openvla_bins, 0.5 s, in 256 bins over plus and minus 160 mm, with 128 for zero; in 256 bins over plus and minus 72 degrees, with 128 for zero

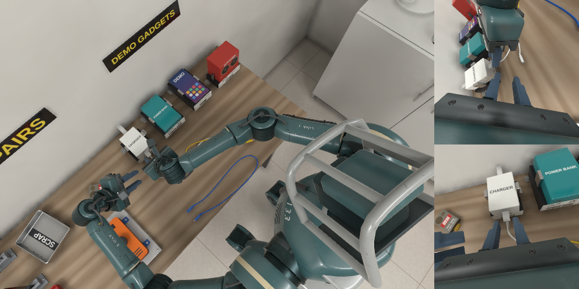R -231 44 1035, -49 -17 86, 66 -71 24, 28. L -275 113 990, 44 -37 81, 21 93 31, 27. Base. Camera 1053, -3 -34 -94

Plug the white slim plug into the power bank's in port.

177 109 98 99 109 101 64 165 123 145 88 140 91 62 128 128 128
